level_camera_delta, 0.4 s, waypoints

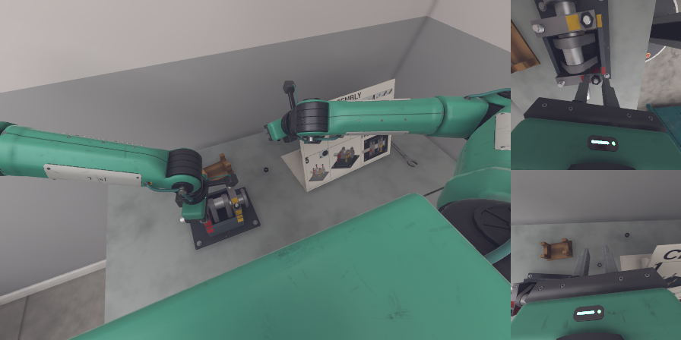R 52 462 493, -36 71 60, 86 -1 51, 25. L -144 548 243, -1 100 0, 6 0 -100, 25. Base. Head -22 54. Camera 682, 0 81 58, 100 0 0

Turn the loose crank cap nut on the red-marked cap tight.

R500500500 L500500499500388499500 B500500500 E500500
